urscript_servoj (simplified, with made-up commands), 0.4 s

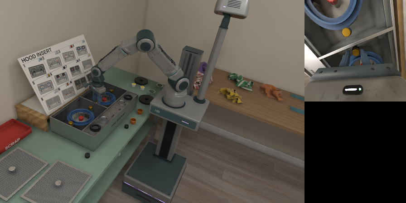R joints 40 41 -26 104 28 41 -64, 324 -439 943, 2 0 -100, -30 -95 0, 32. Torso joints 592. Base. Camera 1362 276 1834, -79 -26 -56, -41 90 16
servoj([0.6982, 0.7123, -0.4545, 1.8166, 0.4852, 0.7098, -1.1188])
rq_move(181)
set_torso([0.592])
set_base([0.000, 0.000, 0.0000])

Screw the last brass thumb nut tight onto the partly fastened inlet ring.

servoj([0.8299, 0.6864, -0.2705, 1.8036, 0.2739, 0.6876, -1.7150])
set_base([0.000, 0.000, -0.0001])
